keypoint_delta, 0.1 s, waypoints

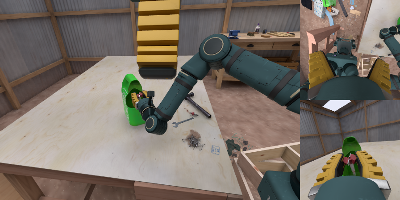R -66 356 662, -37 -20 91, 92 0 38, 25. L 14 57 201, 0 100 0, 14 0 99, 87. Camera 575, -2 50 87, 100 4 0

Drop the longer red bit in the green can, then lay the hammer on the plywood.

R494501516522501508479501490 L500500500501500504500500496
